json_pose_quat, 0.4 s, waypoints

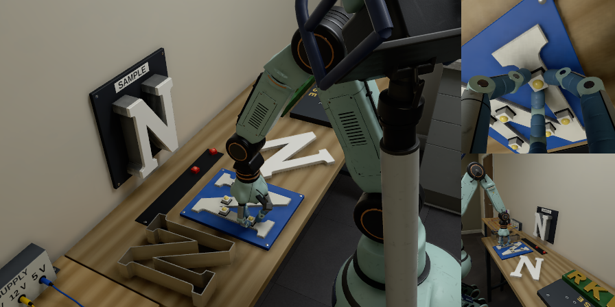R 306 -62 887, -1 -3 -100, 93 37 -2, 19, tips 0 -18 147, 14 8 146, -17 9 147. Base. Camera -49 793 1798, 34 -72 -60, -92 -39 -5
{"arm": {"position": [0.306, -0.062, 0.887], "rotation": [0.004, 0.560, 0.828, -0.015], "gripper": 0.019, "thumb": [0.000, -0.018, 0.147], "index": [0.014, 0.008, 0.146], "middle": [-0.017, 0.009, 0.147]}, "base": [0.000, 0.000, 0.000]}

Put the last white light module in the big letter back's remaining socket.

{"arm": {"position": [0.306, -0.062, 0.886], "gripper": 0.043, "thumb": [0.000, -0.030, 0.147], "index": [0.026, 0.015, 0.146], "middle": [-0.026, 0.015, 0.147]}}
